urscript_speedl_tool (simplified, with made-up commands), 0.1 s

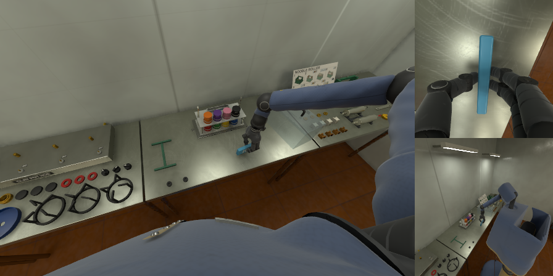R 267 827 525, 0 100 0, 42 0 -91, 16, tips 0 -20 176, 15 18 178, -15 18 178. Base. Head -2 54. Camera 885, 0 81 58, 100 0 0

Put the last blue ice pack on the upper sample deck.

speedl(in_tool([-0.011, -0.049, -0.209, 0.04, -0.08, 0.00]), a=5)
rq_move(253)
set_thumb([0.000, 0.000, 0.000])
set_index([0.000, 0.000, 0.000])
set_middle([0.000, 0.000, 0.000])
set_base([0.000, 0.000, 0.00])
set_head([0.00, 0.00])
